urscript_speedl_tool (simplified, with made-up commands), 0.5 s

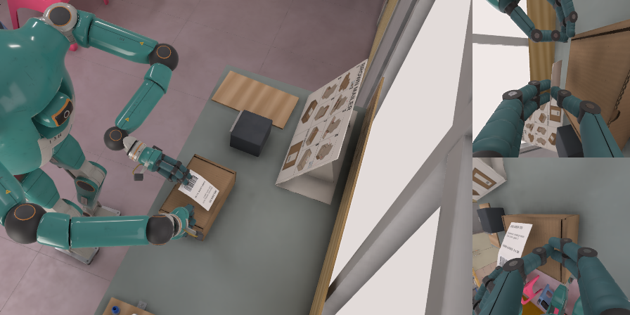R -63 1244 569, 27 82 51, -33 57 -75, 0, tips 0 -4 145, 12 4 147, -12 6 146. L -82 1207 679, 87 26 -41, -23 97 11, 0, tips 0 6 145, 12 -7 147, -12 -7 146. Base. Camera 1358, 5 84 53, 100 -6 0

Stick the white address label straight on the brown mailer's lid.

right: speedl(in_tool([0.000, 0.000, 0.000, 0.00, 0.00, 0.00]), a=5)
right: rq_move(255)
right: set_thumb([0.000, 0.000, 0.000])
right: set_index([0.000, 0.000, 0.000])
right: set_middle([0.000, 0.000, 0.000])
left: speedl(in_tool([-0.005, 0.029, 0.003, -0.01, 0.00, -0.01]), a=5)
left: rq_move(254)
left: set_thumb([0.000, 0.000, 0.000])
left: set_index([0.000, 0.000, 0.000])
left: set_middle([0.000, 0.000, 0.000])
set_base([0.000, 0.000, 0.000])
